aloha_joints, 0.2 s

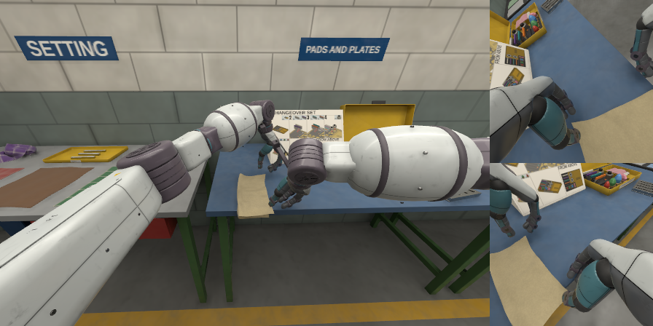R joints 134 49 -103 124 65 -82 147, 701 -118 902, 18 47 -86, 51 -80 -33, 30, tips 22 32 153, 30 83 155, 5 83 155. L joints 120 2 -73 44 85 -85 -42, 920 -98 918, 0 34 -94, -14 93 34, 33, tips 21 -31 153, 30 -85 155, 5 -84 154. Torso joints 323. Base. Camera 258 0 1300, 88 0 -48, 0 -100 0
[2.100, 0.037, -1.272, 0.776, 1.475, -1.475, -0.736, 0.28, 0.021, -0.031, 0.153, 0.030, -0.085, 0.155, 0.005, -0.084, 0.154, 2.346, 0.852, -1.792, 2.158, 1.138, -1.424, 2.560, 0.26, 0.022, 0.032, 0.153, 0.030, 0.083, 0.155, 0.005, 0.083, 0.155, 0.323, 0.000, 0.000, 0.000]

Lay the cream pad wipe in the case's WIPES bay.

[2.082, 0.115, -1.237, 0.900, 1.481, -1.444, -0.636, 0.28, 0.021, -0.031, 0.153, 0.030, -0.085, 0.155, 0.005, -0.085, 0.154, 2.372, 0.847, -1.806, 2.179, 1.087, -1.440, 2.458, 0.26, 0.022, 0.032, 0.153, 0.030, 0.083, 0.155, 0.005, 0.083, 0.154, 0.323, 0.000, 0.000, 0.000]
